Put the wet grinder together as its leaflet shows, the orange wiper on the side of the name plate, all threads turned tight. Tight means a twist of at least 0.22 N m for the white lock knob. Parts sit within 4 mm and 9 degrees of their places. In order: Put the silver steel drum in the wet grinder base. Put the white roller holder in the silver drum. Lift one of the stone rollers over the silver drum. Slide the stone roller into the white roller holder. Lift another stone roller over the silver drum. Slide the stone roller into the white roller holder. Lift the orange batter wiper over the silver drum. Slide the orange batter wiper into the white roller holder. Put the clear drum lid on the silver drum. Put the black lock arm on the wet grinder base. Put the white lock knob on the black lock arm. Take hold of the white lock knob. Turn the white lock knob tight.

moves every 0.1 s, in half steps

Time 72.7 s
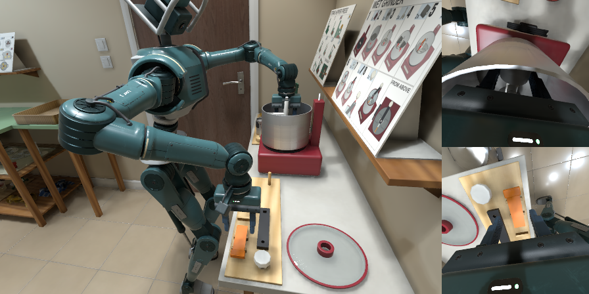C528 R504623363500600500402500521056e437538347 L562599479501600499597499477057e536531549

L496508502502494499500
L498504501e500496496
L498504501e500496496
L498504501501500502500e500496496
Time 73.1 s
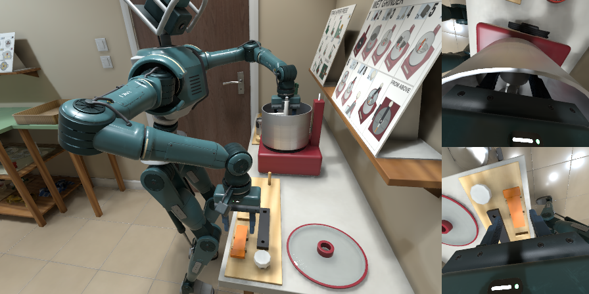C528 R504623363500600500402500521056e437538347 L562600479501600499598498480057e536530549

Le501500497
hold
hold
L500498500500500500500
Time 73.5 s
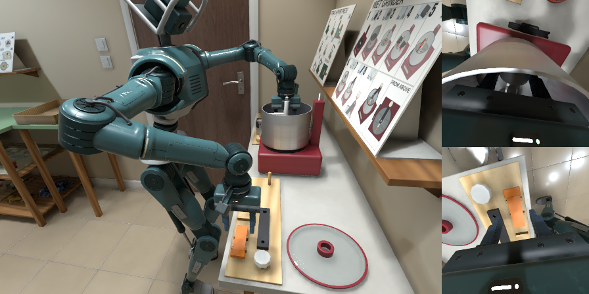C528 R504623363500600500402500521056e437538347 L562600479501600499598499480057e536530548

hold
hold
hold
R498520501 L500498500500500500512
R498540501
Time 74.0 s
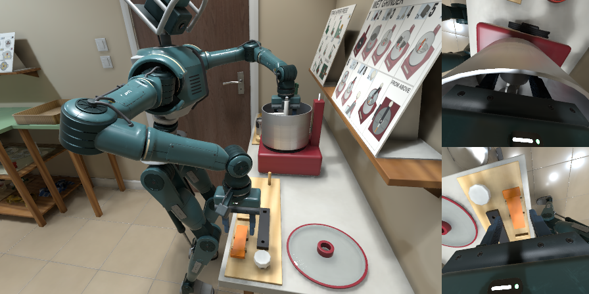C528 R504626363500600500402500521056e438538347 L562600479501600499598499480062e536530549

R498550501 L500482500
R499550503502500499500 L500462500501500502500
R498544501 L500438500
R498532501500500500460 L500420500
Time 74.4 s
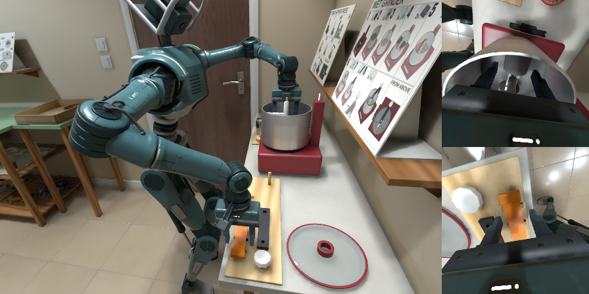C528 R504636363500600500402500521056e443539346 L562590479500600499598499480069e536526549

R500516500500500500460 L500410500
R501504502500500500460 L501408502
R500500500500500500460 L503412501
R500500500500500500467 L502420499
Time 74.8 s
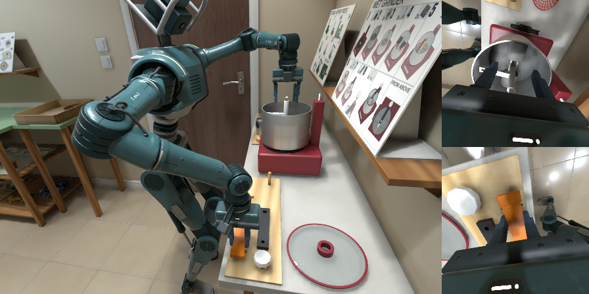C528 R504637363500600500402500521031e444540346 L562571479500600499598499480069e534518549

L499438498
L500460500
L502480499
hold
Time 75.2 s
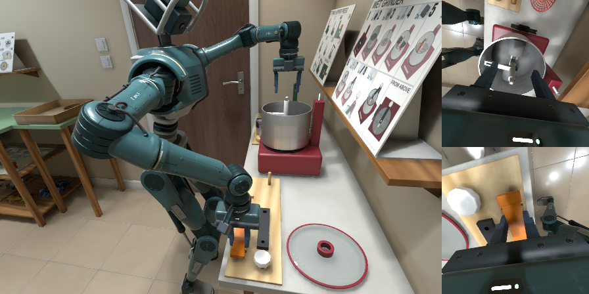C528 R504637363500600500402500521031e444540346 L562563479500600499598500480069e533514549

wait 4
L500502500
hold
hold
hold
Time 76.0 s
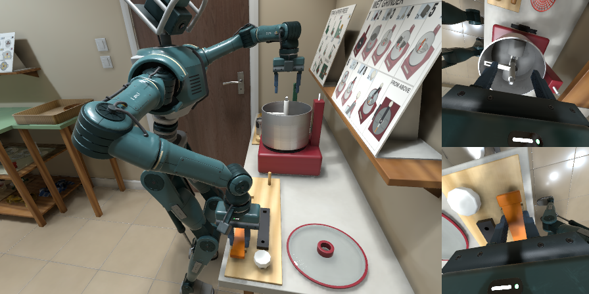C528 R504637363500600500402500521031e444540346 L562563479500600499598500480069e533514548

R500474500
R501448502500502500500
R504430509498514501500
R510426520497528504500
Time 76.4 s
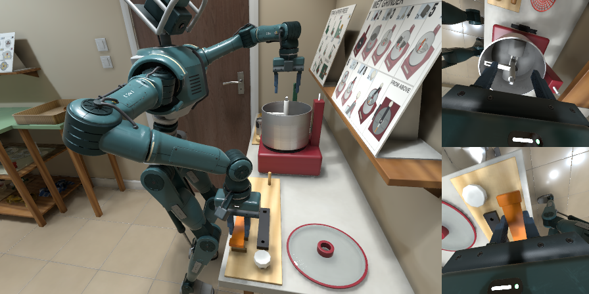C528 R504626364500600499404500528031e440538346 L562563479500600499598500480069e533514548

R518434531496544506500
R522446543496556509500
R523452546493562508500
R522454549493564508500
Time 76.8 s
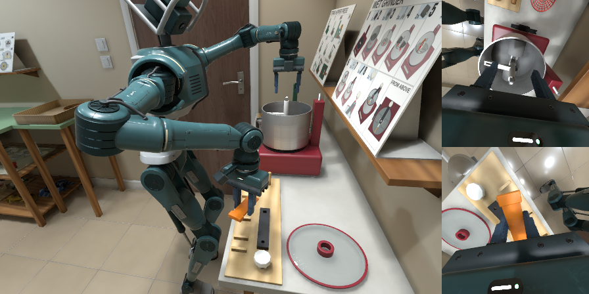C528 R508614373493600497423497564031e445539346 L562563479500600499598500480069e533514548

R522452549493564508500
R522452549496564509500
R522452549496564509500
R522452549494564510500
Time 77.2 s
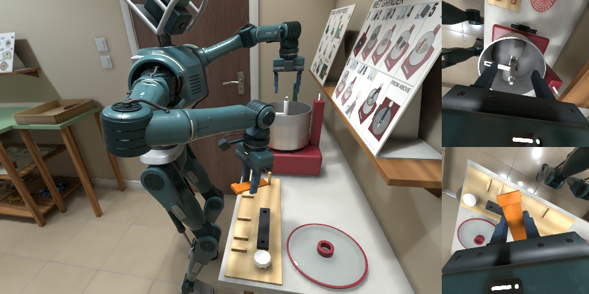C528 R513604384485599497461497592031e456540346 L562563479500600499598500480069e533514548

R521454550495564512500e559492506 Le500500500
R522454552497564513500
R523454555503562514500
R523456558510560520500 L500496500
